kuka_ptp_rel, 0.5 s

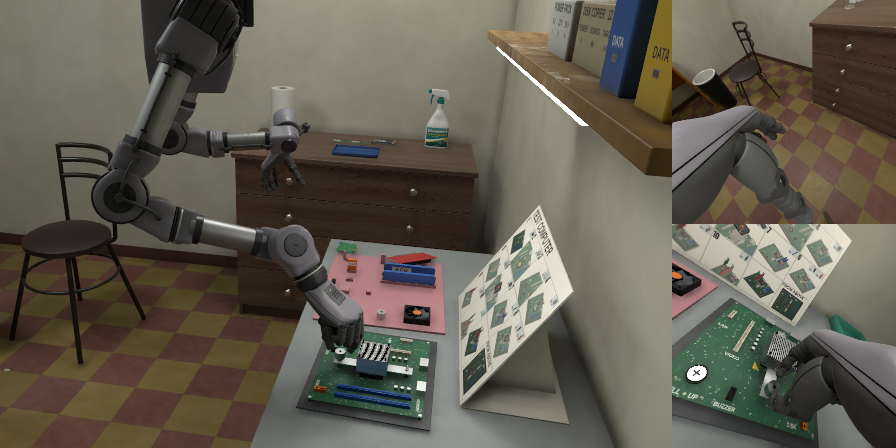R joints -32 18 107 -12 -46 48, 289 -403 65, -2 -1 -100, 88 -48 -1, 12, tips 15 27 124, 22 66 126, 5 43 74, -11 40 66, -27 38 59. L joints -29 -2 123 -27 -100 139, 218 359 139, 38 2 -92, 69 -67 27, 96, tips 15 12 123, 26 -105 124, 5 -106 125, -16 -106 122, -40 -102 103. Torso joints 618. Base. Camera 143 -1356 713, 12 92 -38, 99 -11 4

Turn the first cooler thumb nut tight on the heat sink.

R: PTP_REL {A1 0.16, A2 20.84, A3 -0.17, A4 62.78, A5 6.48, A6 -74.21}
R: GRIP(12.3)
L: PTP_REL {A1 -0.09, A2 0.13, A3 0.06, A4 0.09, A5 -0.02, A6 0.06}
